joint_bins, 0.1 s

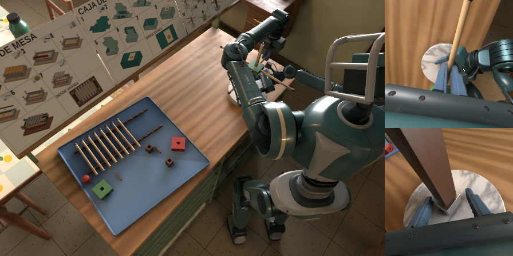R joints 50 12 -67 70 96 -46 -59, 497 119 860, 3 85 -52, 100 -4 0, 67. L joints 95 13 -92 65 -85 92 5, 552 55 1014, 0 0 -100, -74 -68 0, 9. Torso joints 412. Base. Camera -382 544 1916, 53 -10 -84, -11 -99 4

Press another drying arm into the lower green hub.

128 128 128 128 128 128 129 154 128 130 128 131 128 128 129 0 128 128 128 128
